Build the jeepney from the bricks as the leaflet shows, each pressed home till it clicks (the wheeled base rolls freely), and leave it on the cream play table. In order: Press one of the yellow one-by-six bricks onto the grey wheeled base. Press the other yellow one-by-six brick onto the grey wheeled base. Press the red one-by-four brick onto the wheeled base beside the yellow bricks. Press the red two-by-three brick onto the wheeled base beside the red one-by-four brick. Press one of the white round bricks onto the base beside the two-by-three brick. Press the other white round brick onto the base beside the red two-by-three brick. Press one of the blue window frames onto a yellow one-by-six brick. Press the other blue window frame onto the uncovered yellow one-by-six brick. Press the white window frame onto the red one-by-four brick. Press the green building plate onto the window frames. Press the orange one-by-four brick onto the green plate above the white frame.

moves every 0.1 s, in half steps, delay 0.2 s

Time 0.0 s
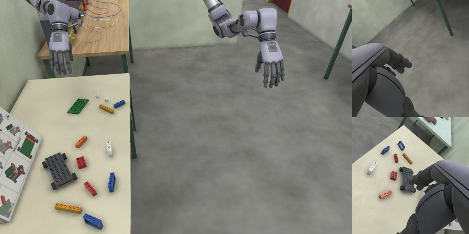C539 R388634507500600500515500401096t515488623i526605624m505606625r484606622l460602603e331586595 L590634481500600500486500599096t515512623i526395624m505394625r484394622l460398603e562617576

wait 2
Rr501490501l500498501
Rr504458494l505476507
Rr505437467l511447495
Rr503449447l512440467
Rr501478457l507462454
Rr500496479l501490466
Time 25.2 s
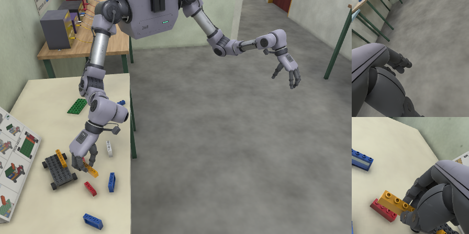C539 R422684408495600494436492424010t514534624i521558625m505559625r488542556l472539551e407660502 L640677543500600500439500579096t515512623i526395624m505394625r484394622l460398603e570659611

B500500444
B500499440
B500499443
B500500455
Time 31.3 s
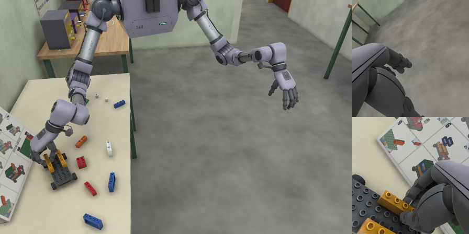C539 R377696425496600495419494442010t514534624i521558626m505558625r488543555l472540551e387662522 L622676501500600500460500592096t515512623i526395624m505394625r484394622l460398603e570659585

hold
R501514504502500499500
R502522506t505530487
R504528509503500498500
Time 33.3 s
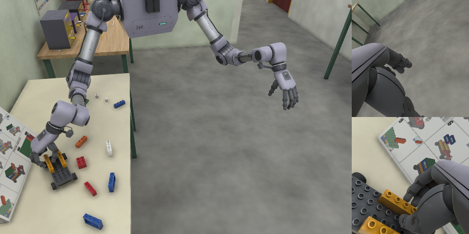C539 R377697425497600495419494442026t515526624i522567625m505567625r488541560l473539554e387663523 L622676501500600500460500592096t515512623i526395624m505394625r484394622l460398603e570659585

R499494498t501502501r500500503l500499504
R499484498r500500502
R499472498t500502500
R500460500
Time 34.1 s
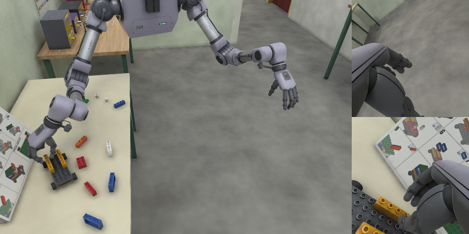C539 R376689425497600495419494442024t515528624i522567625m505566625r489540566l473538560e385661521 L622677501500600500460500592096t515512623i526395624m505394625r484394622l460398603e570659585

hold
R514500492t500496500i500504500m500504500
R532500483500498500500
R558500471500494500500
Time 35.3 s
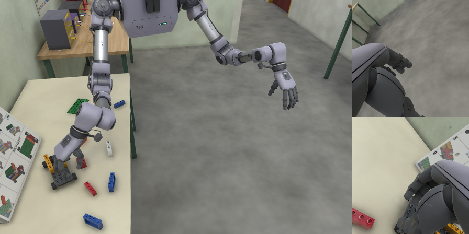C539 R413689405496600497425495434032t515524624i523570625m505570625r489540566l473538560e422656504 L622676501500600500460500592096t515512623i526395624m505394625r484394622l460398603e570659585

R540544480
R517542492
R504530499
R500516500
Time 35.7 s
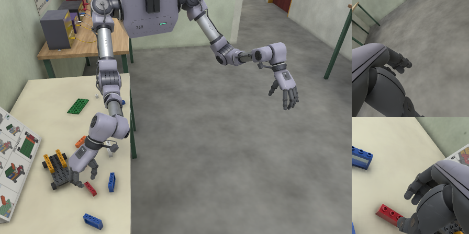C539 R422697400496600497427495432032t515524624i523570625m505570625r489540566l473538560e430651500 L622676501500600500460500592096t515512623i526395624m505394625r484394622l460398603e570659585

hold
hold
hold
R498512501
R500526500t500501500i500499500m500498500
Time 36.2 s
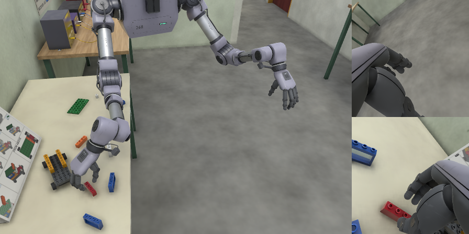C539 R422699400496600497427495432032t515524624i523570625m505570625r489540566l473538560e430651500 L622677501500600500460500592096t515512623i526395624m505394625r484394622l460398603e570659585

R501528502t500505500i500496500m500495500
R501522502m500495500
R500514500i500496500m500495500
Rt500503500i500496500m500495500
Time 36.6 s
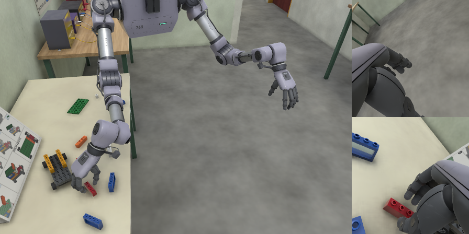C539 R422703401496600497427495432026t515526624i522568625m505567626r489540566l473538560e431651500 L622677501500600500460500592096t515512623i526395624m505394625r484394622l460398603e570659585

Rt500503500i500496500m500495500
Rt500503500i500495500m500494500
Rt500503500i500495500m500494500
Rt500504500i500495500m500494500
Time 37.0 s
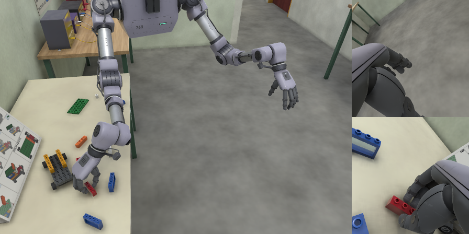C539 R422705400496600497427495432017t515530624i522563625m505561626r489540566l473538560e431651500 L622677501500600500460500592096t515512623i526395624m505394625r484394622l460398603e570659585

Rt500499500i500495500m500500499
Rt500501500i500499500m500498499
R500500500t501513496i500495498m500493496r500500499l500500499
R500490500t502525491i499491496m500487495r500500497l500500497
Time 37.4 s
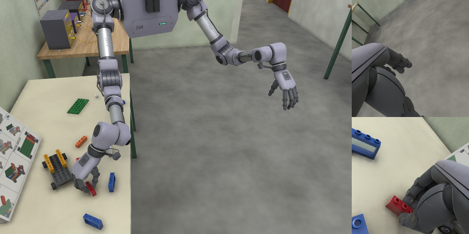C539 R422704400496600497427495432014t515530625i521559626m505558626r489540566l473538560e431651500 L622677501500600500460500592096t515512623i526395624m505394625r484394622l460398603e570659585

R500474500t503532486i499486494m500484492
R500452500r500500497
R498438501500498500500t503530487i499485494r500500497l500500498
R492434503500490500500l500500498
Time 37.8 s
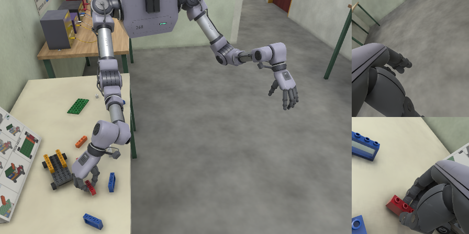C539 R422701401496600497427495432010t515533624i521558625m505557626r489540563l473538557e430651500 L622677501500600500460500592096t515512623i526395624m505394625r484394622l460398603e570659585

R485444507500482500500r500500497l500500498
R477460510502474499500l500500498
R474480512502466499500r500501497l500501498
R473494513500462500500
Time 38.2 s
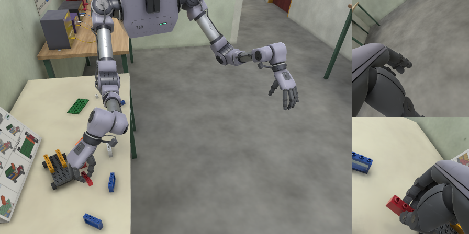C539 R420688401497600496434495425009t515533624i521558625m505557626r489540560l473538555e425654503 L622676501500600500460500592096t515512623i526395624m505394625r484394622l460398603e570659585

R473500513500462500500r500501498l500501498
R471500515500462500500
R470498513500462500500
R471500512500462500500r500501499l500501499
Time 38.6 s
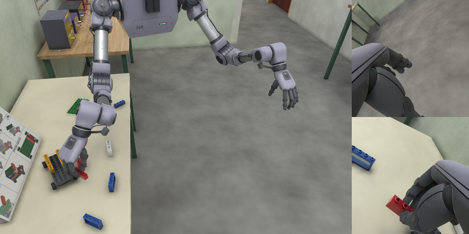C539 R414686404498600496457495410009t515533624i521558625m505557626r488541557l473539552e413659508 L622677501500600500460500592096t515512623i526395624m505394625r484394622l460398603e570659585

R471500512500462500500
R471500515502462499500
R471500515500462497500
R471500512499462498500
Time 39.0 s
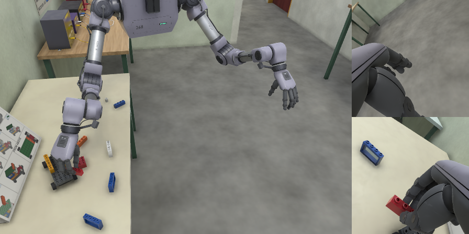C539 R408686407499600496485495401009t515533624i521558625m505557626r488542556l472540551e399660512 L622676501500600500460500592096t515512623i526395624m505394625r484394622l460398603e570659585

R470500513500462500500
R470500513502462499500
R473500513502462499500
R473500513500464500500
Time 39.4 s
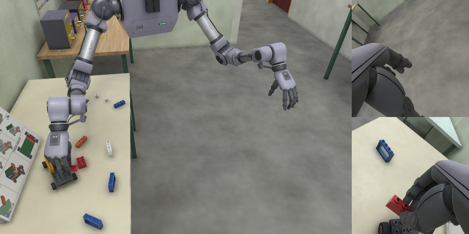C539 R402686410500600496513496401009t515533624i521558625m505557626r488542556l472540551e384656515 L622677501500600500460500592096t515512623i526395624m505394625r484394622l460398603e570659585

R470498513499462498500
R470500513500462497500
R471500512502464499500
R474504512500466500500
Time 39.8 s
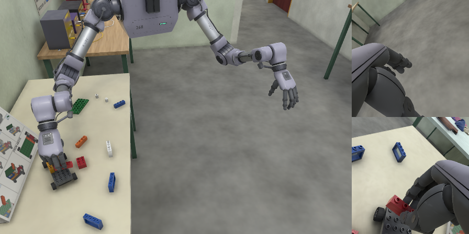C539 R396686413502600496540495409009t515533624i521558625m505557626r488542556l472540551e373650517 L622677501500600500460500592096t515512623i526395624m505394625r484394622l460398603e570659585

R477506510500468500500
R483510508502478499500
R492510503500488500500
R497508502500496500500
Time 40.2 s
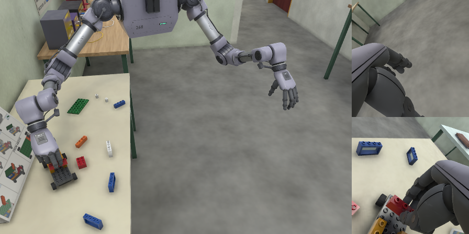C539 R391687416502600497561496421009t515533624i521558625m505557626r488542556l472540551e368645516 L622677501500600500460500592096t515512623i526395624m505394625r484394622l460398603e570659585

hold
hold
R500500500
R500502500
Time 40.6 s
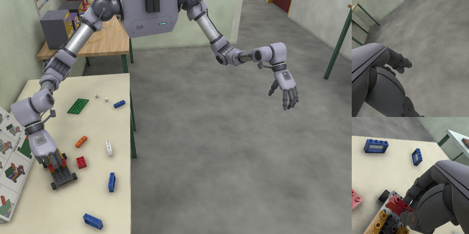C539 R390688416503600497564496423009t515533624i521558625m505557626r488542556l472540551e368645516 L622677501500600500460500592096t515512623i526395624m505394625r484394622l460398603e570659585

R501512502497498500500
R500522503494498499500
R498528501
R500526500497500500500
R501516502
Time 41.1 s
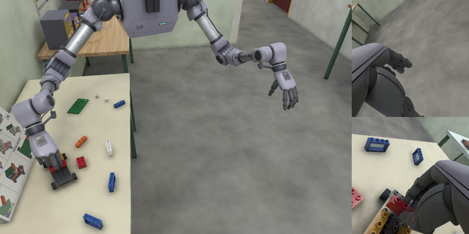C539 R390692416503600495564494424009t515533624i521558625m505557626r488542556l472540551e368646517 L622677501500600500460500592096t515512623i526395624m505394625r484394622l460398603e570659585

R498510504
R497508502
R498506501
R500506500
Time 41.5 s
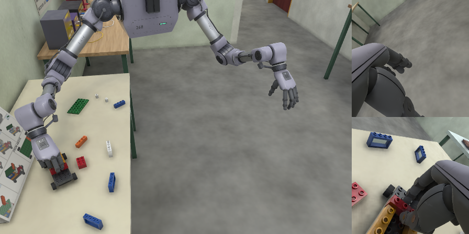C539 R390695417503600494564493424009t515533624i521558625m505557626r488542556l472540551e368647518 L622677501500600500460500592096t515512623i526395624m505394625r484394622l460398603e570659585

hold
R500504500
hold
hold
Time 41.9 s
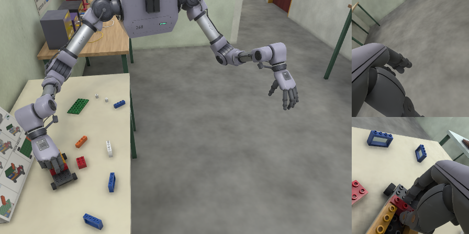C539 R390696417503600494564493424009t515533624i521558625m505557626r488542556l472540551e368647518 L622676501500600500460500592096t515512623i526395624m505394625r484394622l460398603e570659585

R500512503
R501518504503500500500
R502522506
R502524509
